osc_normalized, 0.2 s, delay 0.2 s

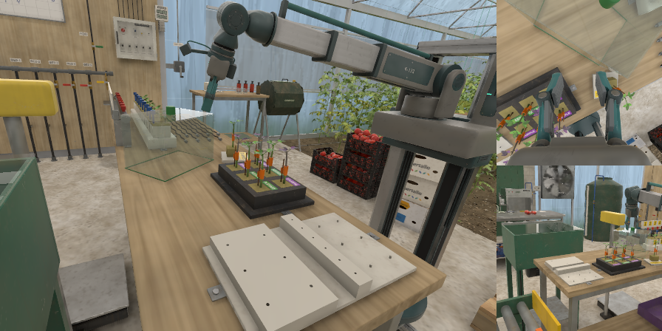R 842 -175 1075, 17 -27 -95, -39 -90 19, 48. Camera 1099 543 1174, -46 -81 -35, -88 47 7

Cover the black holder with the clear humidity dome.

[0.156, -0.172, 0.014, 0.226, 0.071, -0.073, 0.00]
